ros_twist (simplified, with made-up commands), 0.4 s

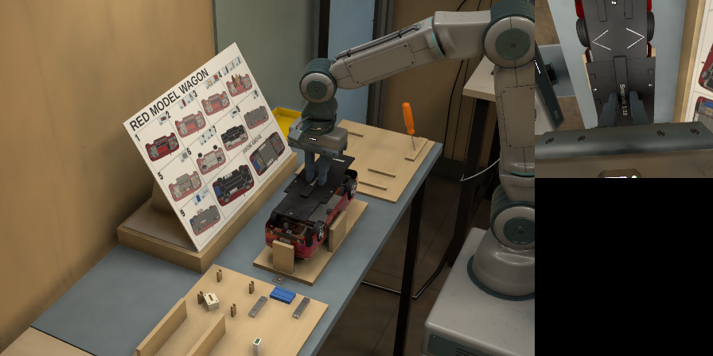R 460 106 144, 1 0 -100, 100 1 1, 17. Camera -48 1219 983, 40 -72 -57, -88 -48 -2

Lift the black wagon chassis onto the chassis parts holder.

twist: {linear: {x: 0.061, y: -0.250, z: 0.008}, angular: {x: 0.00, y: 0.00, z: 0.00}}
gripper: {position: 0.000}
